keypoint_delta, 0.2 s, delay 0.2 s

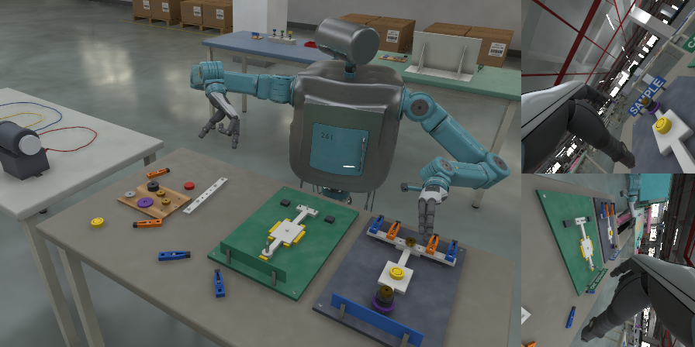R -117 508 1053, -34 76 -55, 87 4 -49, 72, tips 15 -12 123, 15 106 123, 6 43 74. L 426 617 759, -16 71 -69, 41 68 61, 96, tips 15 12 123, 21 -106 124, 4 -106 125. Base. Camera 748, 1 51 86, 100 -2 0

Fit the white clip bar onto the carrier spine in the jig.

R500500500504500498496500502t500500500i501500500m500500500 L500500500i500500500m500500500 B460425517
